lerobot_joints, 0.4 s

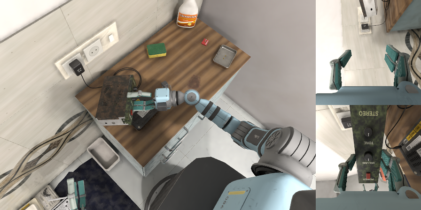R joints 4 22 91 -92 39 33, 510 -197 159, 80 57 -19, -26 4 -96, 65. L joints -3 19 94 109 -38 -5, 470 165 175, 77 -64 0, 6 7 -100, 90. Torso joints 372. Camera 247 53 952, 20 -34 -92, -80 -59 4
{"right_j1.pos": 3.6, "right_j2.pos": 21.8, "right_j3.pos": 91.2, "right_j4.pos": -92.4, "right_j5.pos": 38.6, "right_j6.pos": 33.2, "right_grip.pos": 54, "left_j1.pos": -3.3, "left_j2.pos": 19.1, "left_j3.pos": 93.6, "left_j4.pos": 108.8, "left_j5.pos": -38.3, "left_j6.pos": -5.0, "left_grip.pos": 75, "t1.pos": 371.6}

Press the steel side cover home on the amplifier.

{"right_j1.pos": -1.4, "right_j2.pos": 24.7, "right_j3.pos": 94.3, "right_j4.pos": -92.2, "right_j5.pos": 23.2, "right_j6.pos": 43.7, "right_grip.pos": 46, "left_j1.pos": -3.5, "left_j2.pos": 19.3, "left_j3.pos": 93.9, "left_j4.pos": 109.0, "left_j5.pos": -38.2, "left_j6.pos": -5.1, "left_grip.pos": 75, "t1.pos": 371.7}
